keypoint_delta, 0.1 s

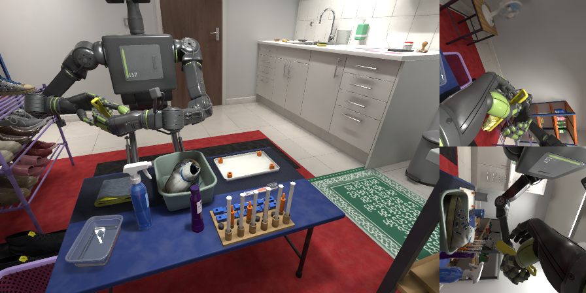R -412 280 741, 80 38 -46, 59 -34 74, 37, tips 15 21 124, 21 73 125, 4 73 125, -12 74 122, -27 75 109. L -364 217 661, -82 -26 51, 57 -32 75, 17, tips 17 -30 125, 21 -63 127, 4 -61 126, -12 -56 121, -27 -55 109. Base. Camera 631, 0 47 88, 100 0 0

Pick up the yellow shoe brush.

R520501490500508505501504503t500500500m500500500r500500500 L500500500491505489509495512t502476492i500516495m500508496r500500500l500500500 B500500500
